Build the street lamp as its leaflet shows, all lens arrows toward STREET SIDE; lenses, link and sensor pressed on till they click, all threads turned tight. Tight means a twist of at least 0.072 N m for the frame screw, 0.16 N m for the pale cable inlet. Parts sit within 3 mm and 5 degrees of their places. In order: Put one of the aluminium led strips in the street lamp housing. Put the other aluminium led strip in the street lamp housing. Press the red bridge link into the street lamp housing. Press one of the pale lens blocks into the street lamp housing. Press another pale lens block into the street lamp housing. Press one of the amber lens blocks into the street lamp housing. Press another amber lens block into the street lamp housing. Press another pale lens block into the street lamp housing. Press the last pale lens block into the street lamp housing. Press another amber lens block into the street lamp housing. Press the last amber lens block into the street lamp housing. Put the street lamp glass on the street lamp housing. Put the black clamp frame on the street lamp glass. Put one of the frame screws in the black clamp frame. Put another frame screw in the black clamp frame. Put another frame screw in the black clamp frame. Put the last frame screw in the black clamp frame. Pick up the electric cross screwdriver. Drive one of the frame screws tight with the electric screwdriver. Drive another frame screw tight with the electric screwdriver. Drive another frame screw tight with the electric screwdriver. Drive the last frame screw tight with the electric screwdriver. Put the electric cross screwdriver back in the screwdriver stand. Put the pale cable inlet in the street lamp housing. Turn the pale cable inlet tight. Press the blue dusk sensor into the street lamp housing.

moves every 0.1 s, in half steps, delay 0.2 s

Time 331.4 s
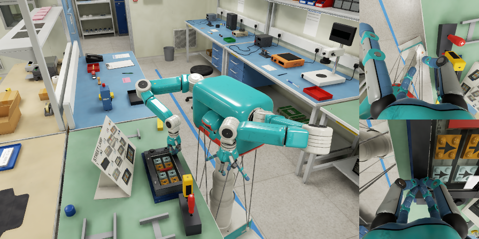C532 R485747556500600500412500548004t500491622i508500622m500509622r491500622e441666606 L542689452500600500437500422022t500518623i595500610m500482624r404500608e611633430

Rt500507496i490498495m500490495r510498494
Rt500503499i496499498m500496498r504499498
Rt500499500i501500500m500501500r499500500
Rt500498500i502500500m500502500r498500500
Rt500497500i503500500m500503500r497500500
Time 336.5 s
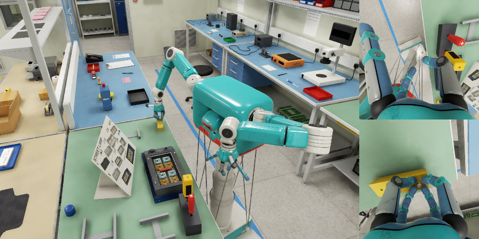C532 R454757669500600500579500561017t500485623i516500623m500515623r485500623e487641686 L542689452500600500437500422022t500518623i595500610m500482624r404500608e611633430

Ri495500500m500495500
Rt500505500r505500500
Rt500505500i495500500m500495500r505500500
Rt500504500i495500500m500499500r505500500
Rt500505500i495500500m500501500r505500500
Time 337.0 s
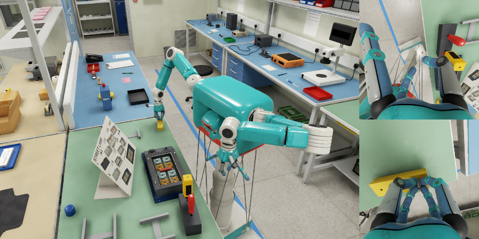C532 R455757669500600500579500561009t500489623i512500623m500512623r489500623e487641686 L542689452500600500437500422022t500518623i595500610m500482624r404500608e611633430

R500502500t500502499i497500498m500496498r503500498
Rt500505497i492500495m500490495r508500495
Rt500507495i487500492m500485492r512500492
Rt500508495i487500492r513500492
hold
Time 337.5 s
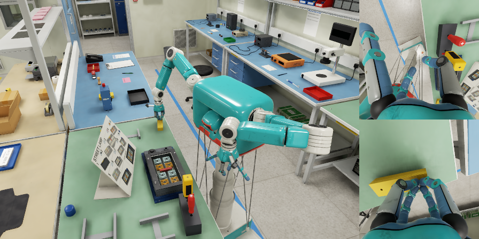C532 R454757669500600500579500561005t500492623i509500623m500510623r491500623e487641686 L542689452500600500437500422022t500518623i595500610m500482624r404500608e611633430

Rr512500493
Rt500507496
hold
hold
R500496500
R500492500
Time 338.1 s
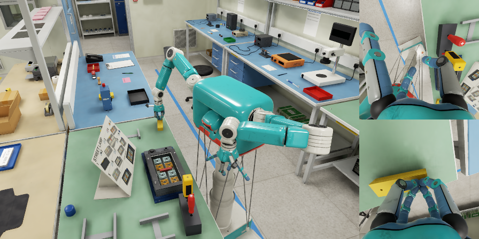C532 R454757669500600500579500561004t500492622i509500622m500510623r492500622e487642686 L542689452500600500437500422022t500518623i595500610m500482624r404500608e611633430

R500486500
R502482501
R500476500
R502472497500498500500
R506462483500492500500
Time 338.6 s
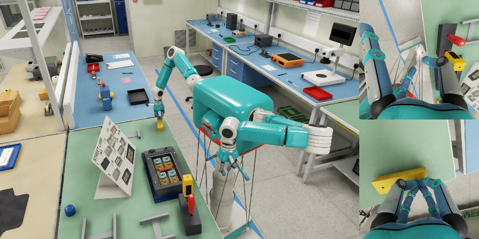C532 R455755669500600500579500561004t500492622i509500622m500510623r492500622e489640687 L542689452500600500437500422022t500518623i595500610m500482624r404500608e611633430

R511452460500486500500
R518448432500476500500e531492507
R525446410498466499500
R525448398498462499500
R524452400500464500500
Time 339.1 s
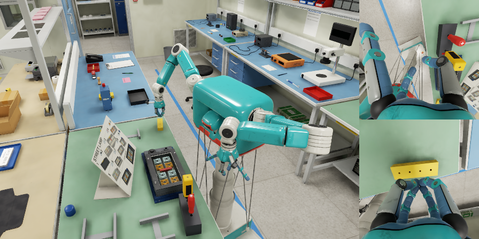C532 R457744658500600500570500572004t500492622i509500622m500510623r492500622e496637688 L542689452500600500437500422022t500518623i595500610m500482624r404500608e611633430

R515468429500474500500
R506486464498486499500
R502494478498492499500
R501494479500494500500
R499494478500494500500
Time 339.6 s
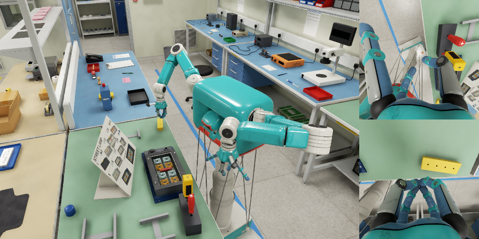C532 R462735640500600500551500586004t500492622i509500622m500510623r492500622e494638687 L542689452500600500437500422022t500518623i595500610m500482624r404500608e611633430

R500494481500492500500i488501493r512501493
R500494481500492500500i488501493r512501493
R501494479500494500500i488501493r512501493
R501494479500494500500i488501493r512501494
R501494479498492499500i488501493r512501494e488516500
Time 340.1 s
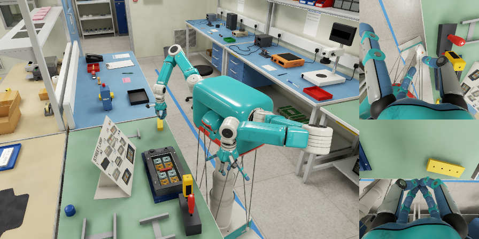C532 R461734635500600500545500589004t500492622i509500622m500510623r492500622e490639686 L542689452500600500437500422022t500518623i595500610m500482624r404500608e611634430

R500494481498492499500i488501493r512501493e492526505
R498494468500488500500i488501493r512501493e476526497
R494496447500482500500i488501493r512501493e443512475
R490496431500478500500i488501493r512501493
R492496418500474500500i488502493r512502493
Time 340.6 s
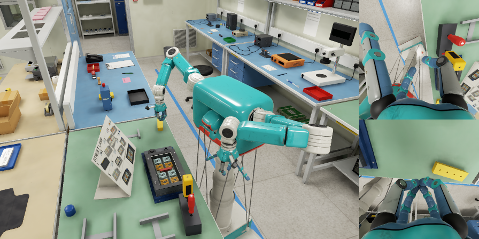C532 R461733627500600500537500593004t500492622i509500622m500510623r492500623e486643686 L542689453500600500437500422022t500518623i595500610m500482624r404500608e611633430

R501496402500468500500i488502493r512502493
R512498388499462502500i488502493r512502493e394482389
R525498382499460502500i488502493r512502493
R533498384500460500500i488502493r512502493
R543498388498462499500i488502493r512502493
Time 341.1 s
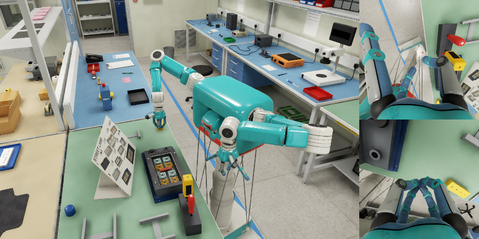C532 R462733602500600500508500600004t500492622i509500622m500510623r492500623e461641666 L542689452500600500437500422022t500518623i595500610m500482624r404500608e611633430

R546498390498462499500i488502493r512502493e450498359
R548498391498462499500i488502493r512502493e466498355
R548496391498462499500i488502493r512502493e482502360
R549496392498460499500i488502493r512502492e495506366
R551498393500460500500i488502493r512502492
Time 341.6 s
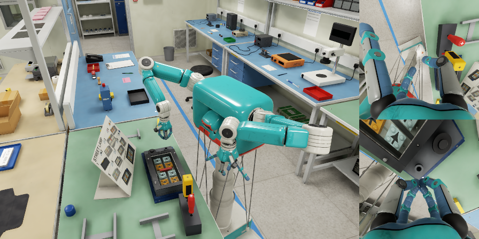C532 R472733575500600500476500597004t500492622i509500622m500510623r492500623e445639628 L542689452500600500437500422022t500518623i595500610m500482624r404500608e611633430

R551498393500462500500i488502493r512502493
R549498392497462501500i488502493r512502493
R549496392497462501500i488502493r512502493e532512393
R548496394498460499500i488502493r512502493e542514397
R549498392500460500500i488502493r512502493
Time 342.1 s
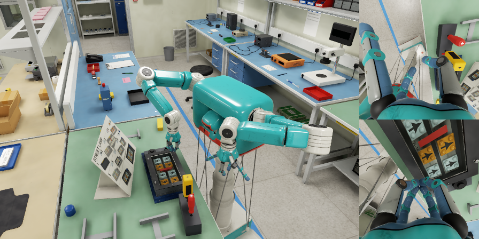C532 R486733543500600500440500580004t500492622i509500622m500510623r492500622e447642594 L542689452500600500437500422022t500518623i595500610m500482624r404500608e611633430

R547502393500462500500i488502493r512502493
R544506398498464499500i488502493r512502493
R537516412497468501500i488502493r512502493
R524530442497476501500i488502493r512502493
R512532470497486501500i488502493r512502493
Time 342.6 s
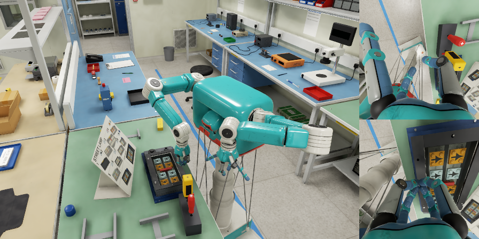C532 R498734515501600501416500555004t500492622i509500622m500510623r492500622e459648569 L542689452500600500437500422022t500518623i595500610m500482624r404500608e611634430

R502518489i488502493r512502493
R501504498500500500500i488502493r512502493
R502498501500500500500i488502493r512502493
Ri488502493r512502493
R500502500i488502493r512502493
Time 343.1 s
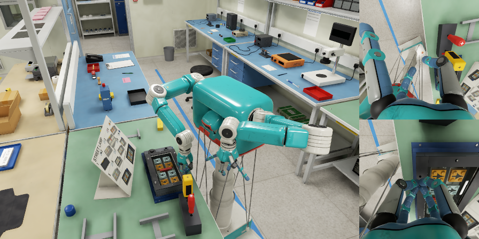C532 R501740508500600500412500547004t500492622i509500622m500510623r492500622e464655562 L542689452500600500437500422022t500518623i595500610m500482624r404500608e611634430

R499512502i488502493r512502493
R499520502i488502493r512502493
R500520500i488502493r512502493
R500516500i488502493r512502493
Ri488502493r512502493
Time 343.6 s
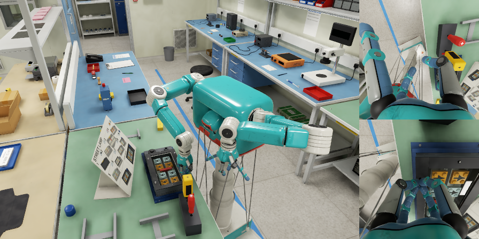C532 R500742508500600500412500547004t500492622i509500622m500510623r492500622e464657562 L542689452500600500437500422022t500518623i595500610m500482624r404500608e611634430

Ri488502494r512502494
Ri488502494r512502494
Ri488502493r512502493
R502498501i488502493r512502493
R502504501i488503493r512502493
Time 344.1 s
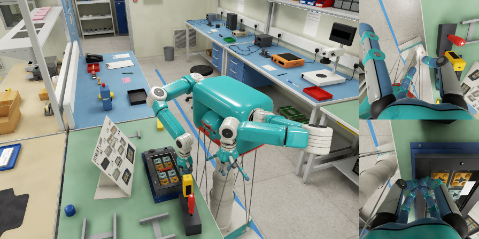C532 R500745508500600500412500547004t500492622i509500623m500510623r492500623e464658561 L542689452500600500437500422022t500518623i595500610m500482624r404500608e611634430

R501508503499502502500i488503493r512503493
R501510503i488503493r512503493
R502506501i488503493r512503493
Ri488503493r512503493
R502498501i488503493r511503494
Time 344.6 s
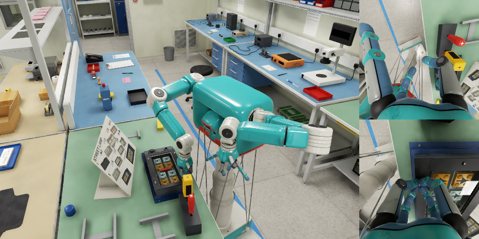C532 R500747508500600499412500548004t500492622i509500623m500510623r492500622e464659561 L542689452500600500437500422022t500518623i595500610m500482624r404500608e611634430

Ri487503493r511503494
Ri487503493r511503494
Ri487503493r511503494
Ri487503492r511503493
Ri487503492r511503493
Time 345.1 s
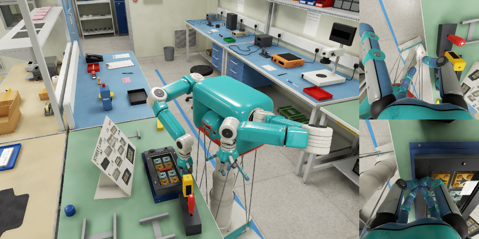C532 R500746508500600499412500548004t500492622i509500623m500510623r492500622e464659561 L542689452500600500437500422022t500518623i595500610m500482624r404500608e611634430

Ri487503492r511503493
R502502501501498498500i488503493r511503494
R502504501i488503493r511503494
Ri488503493r511503494
R502498501i488503493r511503494
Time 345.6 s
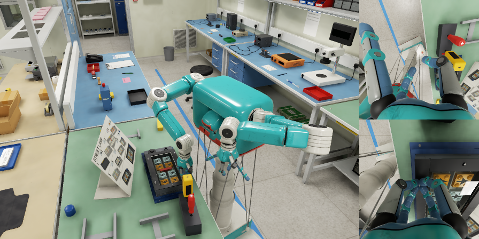C532 R500747508500600500412500547004t500493622i509500622m500510623r492500622e464659561 L542689452500600500437500422022t500518623i595500610m500482624r404500608e611634430

Ri487503493r511503494
Ri487503493r511503494
Ri487503493r511503494
Ri487503492r511503494
Ri487503492r511503494
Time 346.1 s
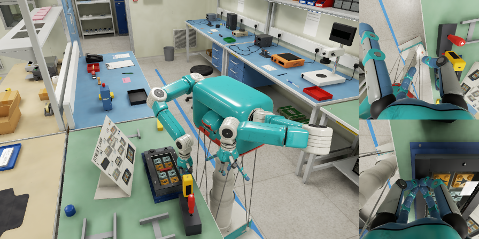C532 R500747508500600500412500547004t500493622i509500623m500510623r492500622e464659561 L542689452500600500437500422022t500518623i595500610m500482624r404500608e611634430

Rt500506497i489503494m500489495r509503495
Rt500502499i495501498m500495498r504501498
Rt500499500i501500500m500501500r499500500
Rt500498500i502500500m500502500r498500500
Rt500497500i503500500m500503500r497500500
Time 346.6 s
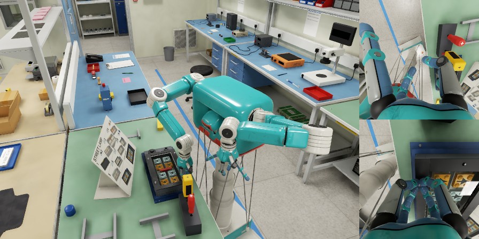C532 R500746508500600500412500547005t500492623i509500623m500510623r491500622e464659561 L542689452500600500437500422022t500518623i595500610m500482624r404500608e611634430

Rt500496500i504500500m500504500r496500500
R500498500499502502500t500493500i507500500m500506500r493500500
Rt500494500
R502496501500500500500m500503500
Rt500498501r498500501
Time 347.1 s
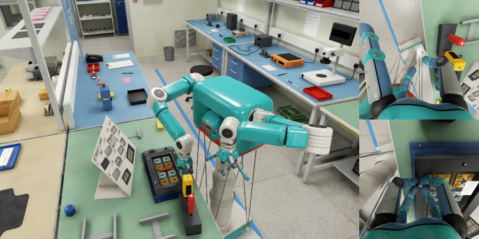C532 R500747508500600500412500548014t500487623i514500623m500514623r487500622e464659561 L542689452500600500437500422022t500518623i595500610m500482624r404500608e611634430

Rr499500501
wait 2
R499498502
Rt500505500i497500501m500496500r505500500
Rt500506500i496500501m500495500
R500496500t500506500i496500500r506500500
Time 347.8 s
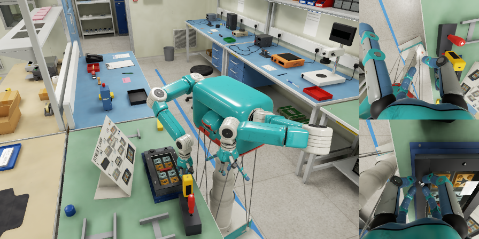C532 R500747508500600500412500548021t500483624i518500623m500517623r483500623e464659561 L542689452500600500437500422022t500518623i595500610m500482624r404500608e611634430

Rt500501499i494500500m500495500r506500500
Ri494500500m500495500
Rt500502499i497500499m500499499r502500499
R502498501t500506498i495500497m500495497r505500497
hold
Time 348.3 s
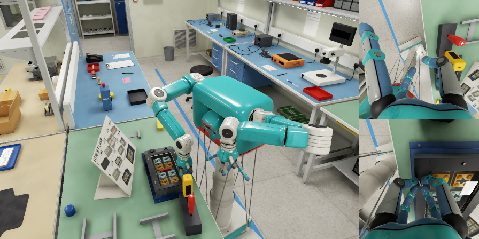C532 R500746508500600500412500548011t500487623i513500624m500512624r490500624e464659561 L542689452500600500437500422022t500518623i595500610m500482624r404500608e611634430

hold
hold
Rt500502499
hold
hold
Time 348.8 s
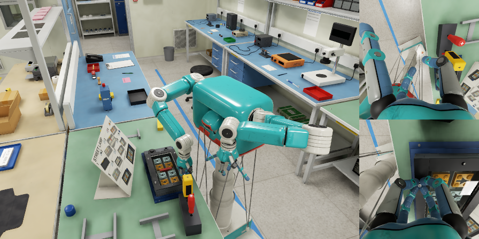C532 R500747508500600500412500548006t500491622i511500622m500510622r491500622e464659561 L542689452500600500437500422022t500518623i595500610m500482624r404500608e611634430

R502498501502500501500
R503498502
hold
hold
R502498501
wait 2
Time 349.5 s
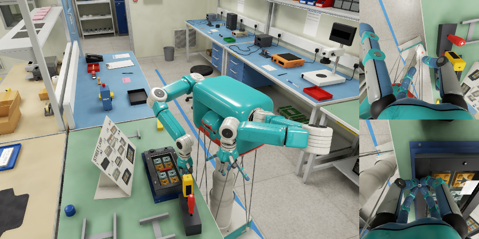C532 R500747509500600501412499548006t500491622i511500622m500510622r491500622e464659561 L542689452500600500437500422022t500518623i595500610m500482624r404500608e611634430

Rt500501499i499500499m500498499r501500499
Rt500499500i499500500m500499500r500500501
Rt500498500i502500500m500502500r498500500
Rt500497500i503500500m500503500r497500500
Rt500497500i504500500m500504500r496500499
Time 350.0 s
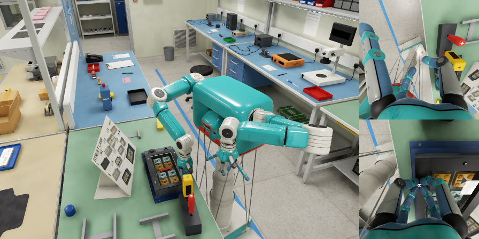C532 R500747509500600501412499548007t500490622i511500623m500510622r491500623e465659561 L542689452500600500437500422022t500518623i595500610m500482624r404500608e611634430

Rt500497500i503500500m500503500r496500500
Ri501500500
Rt500498501m500502501r497500501
Ri501500501
hold
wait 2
